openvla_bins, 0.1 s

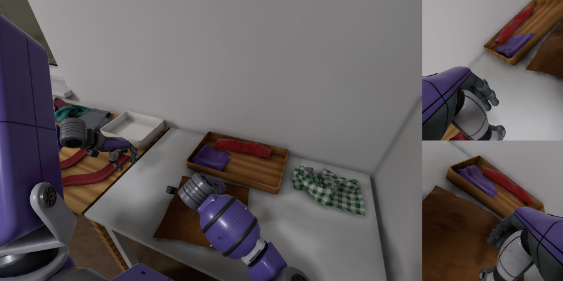R -1 216 739, 3 79 61, 41 -57 71, 40, tips 15 19 124, 24 75 126, 6 75 125, -10 40 66. L -313 86 810, 3 79 61, -63 49 -60, 33, tips 15 -23 124, 23 -71 125, 6 -71 125, -10 -40 66. Base. Camera 1468, -3 -79 -61

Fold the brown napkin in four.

138 130 124 128 128 128 107 128 128 128 128 128 128 128 128 128 128 128 128 128 128 128 128 128 128 87 128 128 128 128 128 128 128 128 128 128 128 128 128 128 128
